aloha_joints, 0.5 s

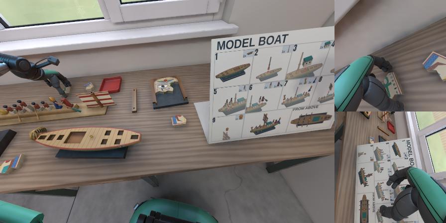R joints 73 114 -28 121 136 -68 -59, 421 -339 246, 33 -11 -94, 34 94 2, 49, tips 15 15 124, 24 78 125, 6 79 125, -10 41 66, -22 39 59. L joints 118 82 -106 71 76 -51 30, 578 644 20, 0 0 -100, -83 -56 0, 82, tips 15 2 124, 24 -95 126, 7 -95 125, -10 -40 66, -21 -39 60. Torso joints 108. Base. Camera 224 17 367, 62 16 -77, 18 -98 -6
[2.051, 1.436, -1.842, 1.247, 1.321, -0.882, 0.526, 0.86, 0.015, 0.002, 0.124, 0.024, -0.095, 0.126, 0.007, -0.095, 0.125, -0.010, -0.040, 0.066, -0.021, -0.039, 0.060, 1.279, 1.985, -0.493, 2.107, 2.380, -1.194, -1.031, 0.51, 0.015, 0.015, 0.124, 0.024, 0.078, 0.125, 0.006, 0.079, 0.125, -0.010, 0.041, 0.066, -0.022, 0.039, 0.059, 0.108, 0.000, 0.000, 0.000]

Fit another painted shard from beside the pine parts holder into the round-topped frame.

[2.051, 1.436, -1.842, 1.247, 1.321, -0.882, 0.526, 0.44, 0.015, -0.020, 0.124, 0.024, -0.075, 0.126, 0.007, -0.073, 0.126, -0.010, -0.040, 0.066, -0.021, -0.039, 0.059, 1.279, 1.985, -0.493, 2.107, 2.380, -1.194, -1.031, 0.51, 0.015, 0.015, 0.124, 0.024, 0.078, 0.125, 0.006, 0.079, 0.125, -0.010, 0.041, 0.066, -0.021, 0.040, 0.059, 0.108, 0.000, 0.000, 0.000]
